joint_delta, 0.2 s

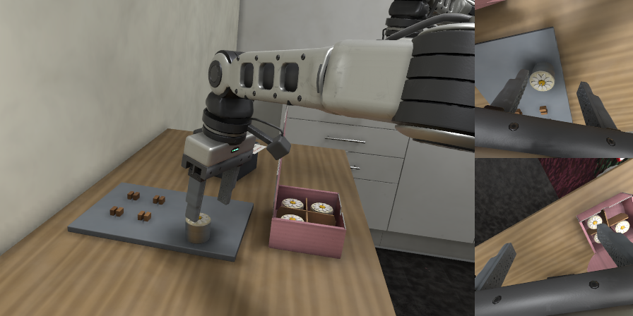R joints 115 34 -90 105 -67 98 -108, 389 -108 243, 0 0 -100, 0 100 0, 110. L joints 99 29 -107 64 -80 73 -157, 601 204 97, 16 -3 -99, 18 98 0, 66. Torso joints 365. Base. Camera 348 676 374, 38 -86 -35, -90 -43 7

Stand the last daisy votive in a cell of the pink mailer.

R500500500500500500500500 L474433513393508501433502
